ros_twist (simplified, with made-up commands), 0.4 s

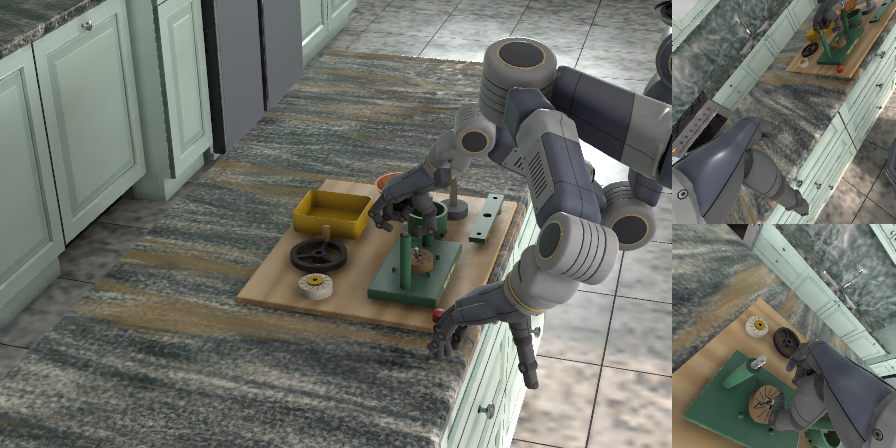R 519 -214 979, 0 -6 -100, 98 -18 1, 23, tips 17 20 106, 16 73 107, 6 43 74, -10 40 66, -21 39 59. L 369 290 1084, 0 0 -100, -82 57 0, 96, tips 15 12 123, 21 -105 124, 4 -106 125, -13 -107 122, -28 -104 102. Base. Camera 384 1392 1865, 14 -87 -47, -99 -14 -3

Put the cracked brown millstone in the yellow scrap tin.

right_twist: {linear: {x: -0.053, y: -0.018, z: -0.040}, angular: {x: 0.11, y: -0.03, z: -0.01}}
right_gripper: {position: 0.023}
right_thumb: {thumb_x: 0.000, thumb_y: 0.000, thumb_z: 0.000}
right_index: {index_x: 0.000, index_y: 0.000, index_z: 0.000}
right_middle: {middle_x: 0.000, middle_y: 0.000, middle_z: 0.000}
right_ring: {ring_x: 0.000, ring_y: 0.000, ring_z: 0.000}
right_little: {little_x: 0.000, little_y: 0.000, little_z: 0.000}
left_twist: {linear: {x: 0.000, y: 0.000, z: 0.000}, angular: {x: 0.00, y: 0.00, z: 0.00}}
left_gripper: {position: 0.096}
left_thumb: {thumb_x: 0.000, thumb_y: 0.000, thumb_z: 0.000}
left_index: {index_x: 0.000, index_y: 0.000, index_z: 0.000}
left_middle: {middle_x: 0.000, middle_y: 0.000, middle_z: 0.000}
left_ring: {ring_x: 0.000, ring_y: 0.000, ring_z: 0.000}
left_little: {little_x: 0.000, little_y: 0.000, little_z: 0.000}
cmd_vel: {linear: {x: 0.000, y: 0.000}, angular: {z: 0.000}}
